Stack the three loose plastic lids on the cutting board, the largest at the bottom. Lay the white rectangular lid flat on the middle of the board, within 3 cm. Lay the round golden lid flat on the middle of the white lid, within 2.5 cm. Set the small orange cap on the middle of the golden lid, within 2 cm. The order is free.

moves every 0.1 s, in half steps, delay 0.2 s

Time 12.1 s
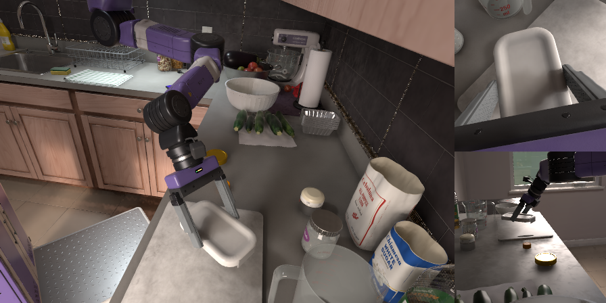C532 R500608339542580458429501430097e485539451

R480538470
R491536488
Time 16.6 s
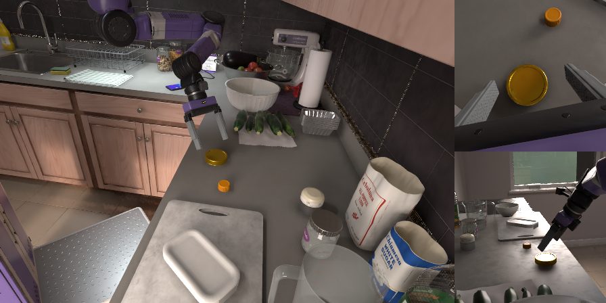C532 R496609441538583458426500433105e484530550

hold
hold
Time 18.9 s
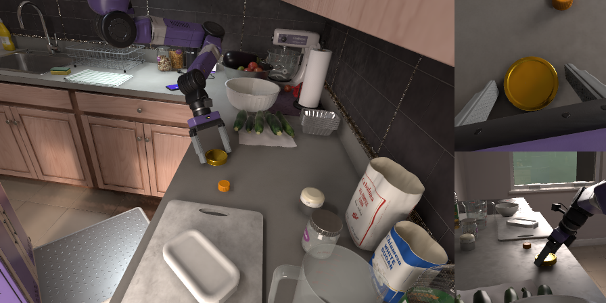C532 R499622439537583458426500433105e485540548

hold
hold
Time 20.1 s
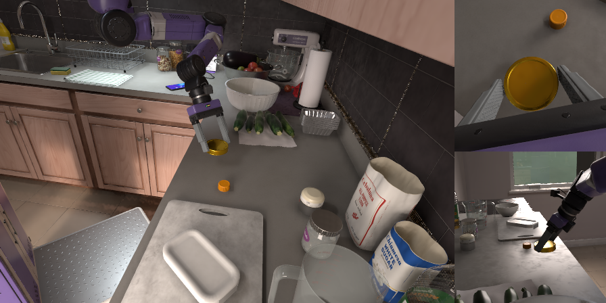C532 R499609436538583459426500432084e487530545

hold
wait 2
R499498502
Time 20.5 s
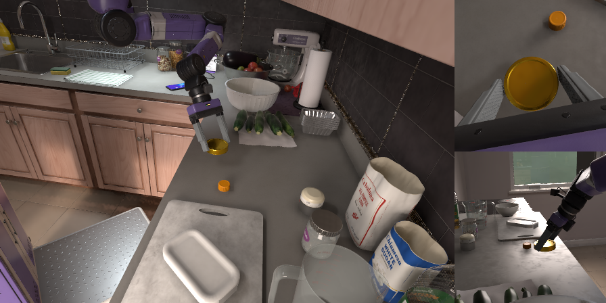C532 R499609436538583459426500433084e487531545

hold
hold
hold
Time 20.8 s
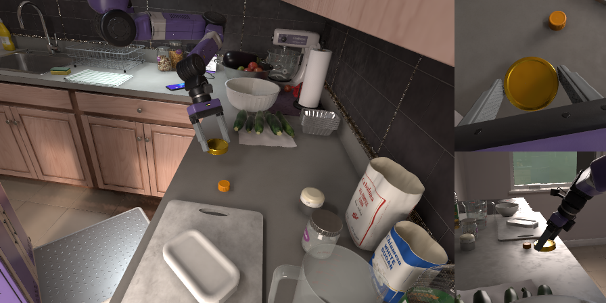C532 R499609437538583459426500433084e487531546

R498492486
R498484468
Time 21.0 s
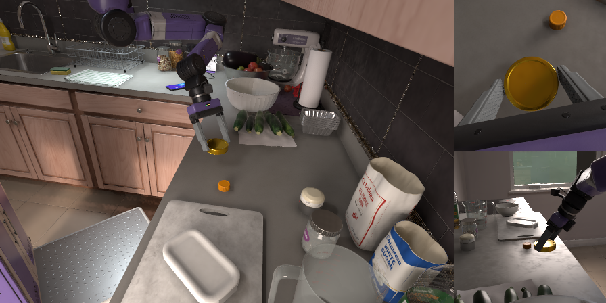C532 R499609437538583459426500433084e487531546

R497474441
R497466416e539484416
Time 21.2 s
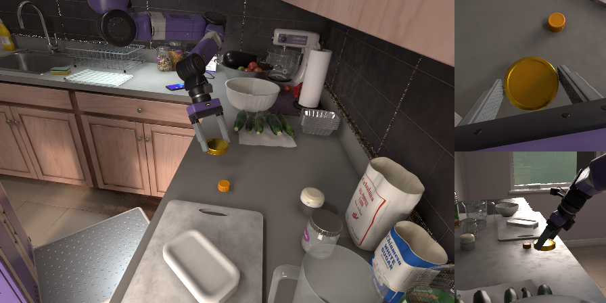C532 R499608433537583459426500433084e488530542

R495466400e540478397
R496468396e534484388
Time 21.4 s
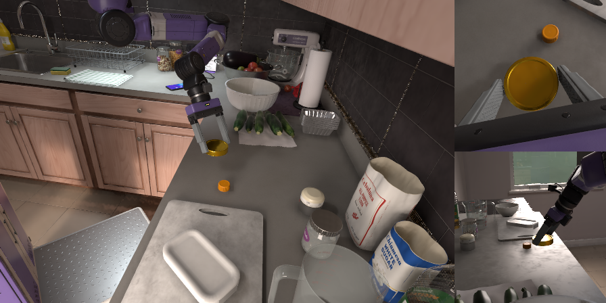C532 R499605424537583459426500433084e492529533

R495472392e526492392
R495480390e520500390
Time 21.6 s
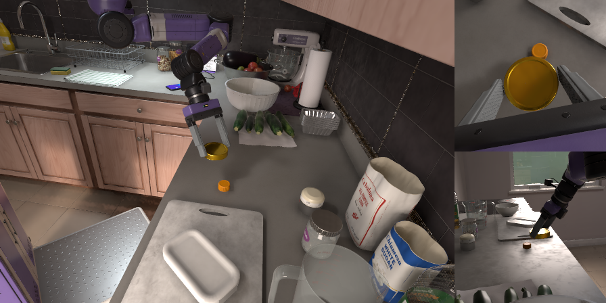C532 R498601413537583459426500432084e496527521

R495488392e511504390
R495492390e504502394
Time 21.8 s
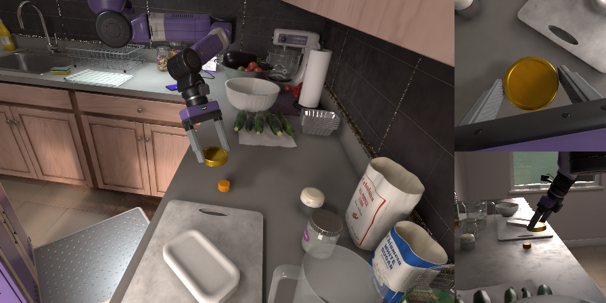C532 R498600401537584460426500432084e498527508

R495500390
R495496390
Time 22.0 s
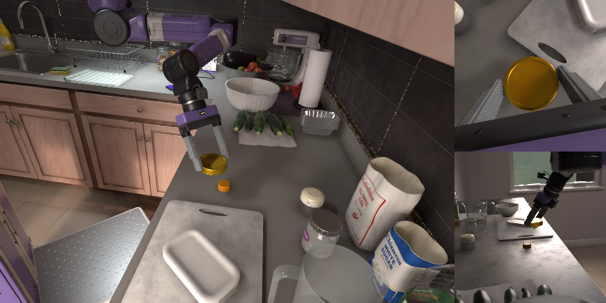C532 R497599389537584460426500432084e498527496

R495498392
R495500392
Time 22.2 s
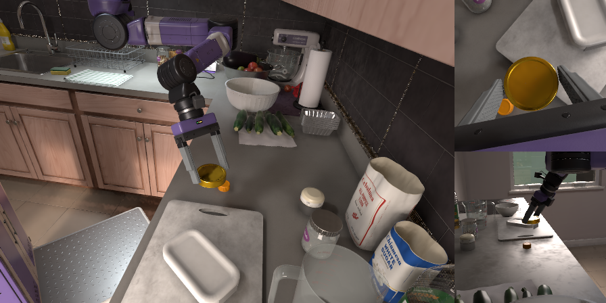C532 R497599376537584460426500432084e497528484

R495500392
R495502392
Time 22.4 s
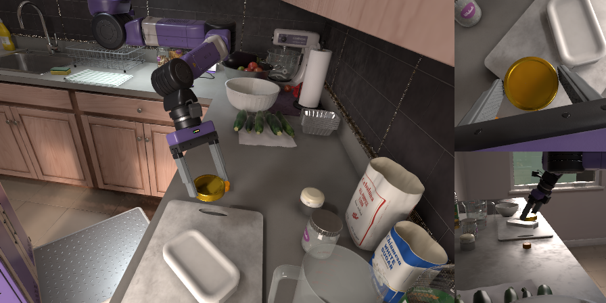C532 R496599364537584460426500432084e495530473

R498508393e461510405
R497516400
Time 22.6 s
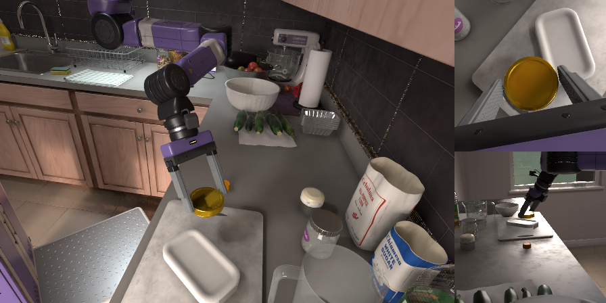C532 R495600352537584460426500432084e491531462

R497528416
R498536435
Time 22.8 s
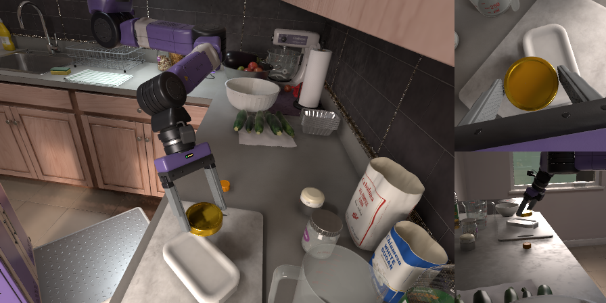C532 R495601341537584460426500432084e485532451

R499538463
R500538485
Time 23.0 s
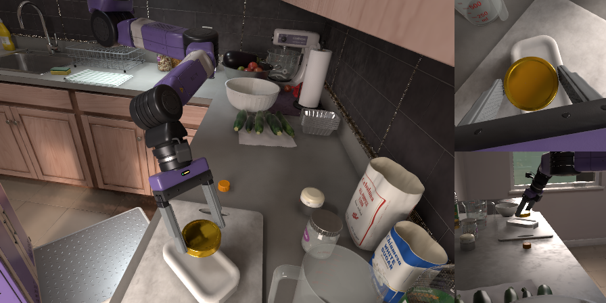C532 R495606333537584460426500432084e481536444

R501530498
R500516502
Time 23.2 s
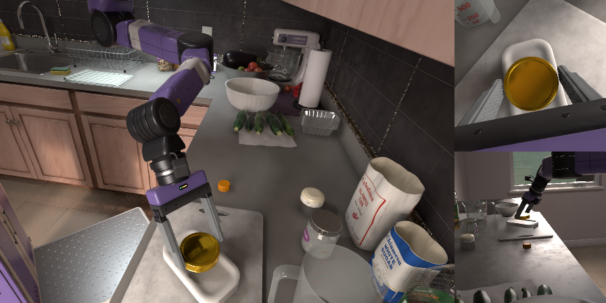C532 R495610331537583460426500432084e479538442

R499506504
R499500502
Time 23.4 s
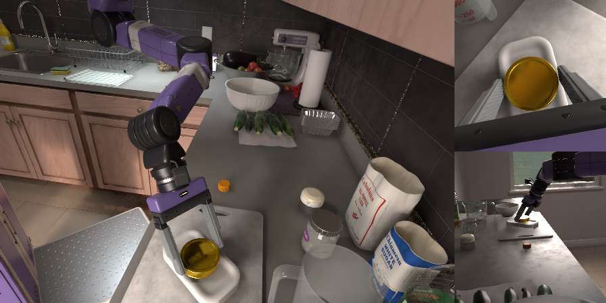C532 R495612331537583459426500433084e479540442

hold
hold
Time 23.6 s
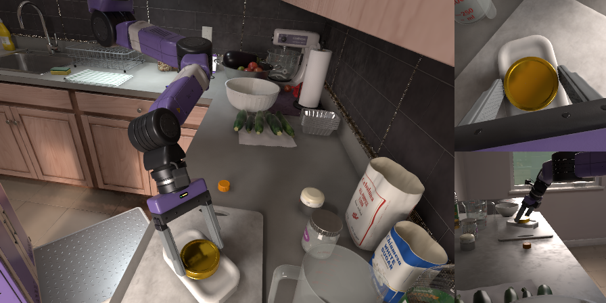C532 R495613331538583459426500433084e479540442

R499498502500500500515
hold
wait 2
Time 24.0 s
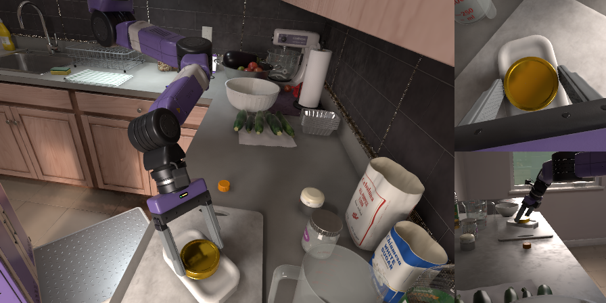C532 R495613331538583459426500433089e479540442

R499492502
R495484505
